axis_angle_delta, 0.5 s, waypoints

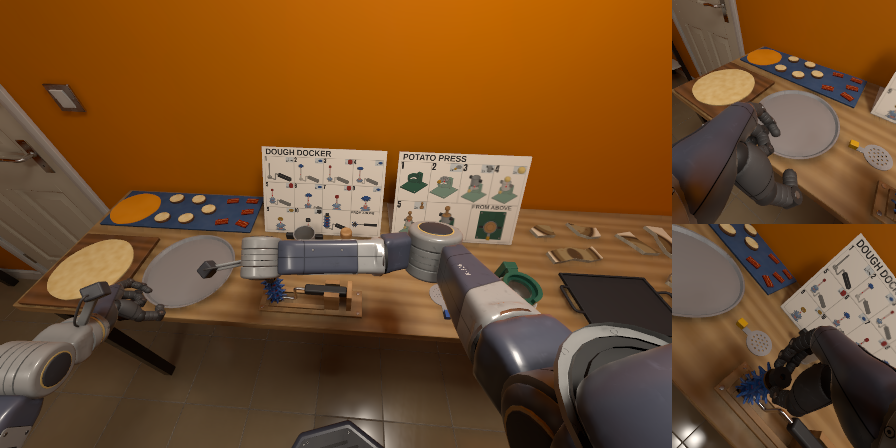R 501 73 144, 0 1 -100, 100 4 0, 21, tips 14 28 124, 24 65 125, 6 65 124, -10 42 56, -22 42 51. L 465 314 170, 37 -49 -79, -81 -59 -1, 29, tips 16 -16 107, 16 -77 107, 6 -44 74, -10 -40 66, -22 -39 60. Base. Head -12 46. Camera 112 -16 695, 68 -15 -72, -21 -98 0

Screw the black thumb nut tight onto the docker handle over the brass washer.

right position: 0.0 0.1 -0.1; rotation: -0.01 0.00 -1.00 33.5; gripper: 0.7; thumb: 0.3 1.1 -0.2; index: -0.1 -0.7 -0.1; middle: 0.0 -0.4 -0.1; ring: 0.0 0.2 -0.1; little: 0.1 -0.1 0.0
left position: 0.0 0.0 0.0; gripper: 2.9; thumb: 0.0 0.0 0.0; index: 0.0 0.0 0.0; middle: 0.0 0.0 -0.1; ring: 0.0 0.0 0.0; little: 0.0 0.0 0.0
base: 0.0 0.0 0.0
